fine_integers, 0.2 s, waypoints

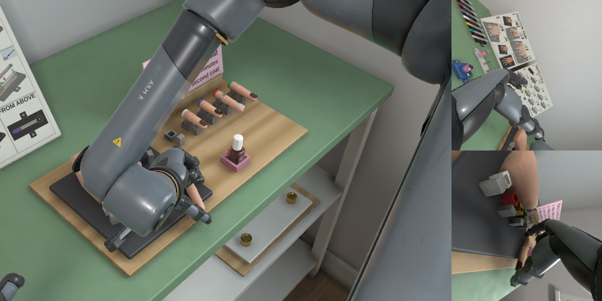R 426 -234 36, -36 -56 -75, 77 -63 10, 63, tips 17 -8 123, 28 100 125, 6 44 75, -13 41 66. L 441 168 267, 48 -86 15, -86 -43 28, 96, tips 17 13 122, 29 -106 123, 6 -107 125, -18 -107 121. Base. Camera 133 280 702, 31 -65 -69, -87 -49 8
42593,-23403,3581,23922,10805,-8404,6318,1673,-772,12315,2845,10001,12487,560,4391,7508,-1315,4064,6647,44129,16817,26673,14805,-6065,14488,9600,1684,1261,12197,2906,-10595,12350,560,-10687,12460,-1799,-10704,12098,0,0,0

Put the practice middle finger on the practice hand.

42613,-23393,3650,23801,10924,-8441,4856,1687,381,12343,2808,9009,12482,560,4389,7530,-1354,4061,6644,44099,16757,26712,14806,-6067,14484,9600,1683,1261,12196,2906,-10594,12350,560,-10686,12460,-1799,-10704,12098,1,-1,-2
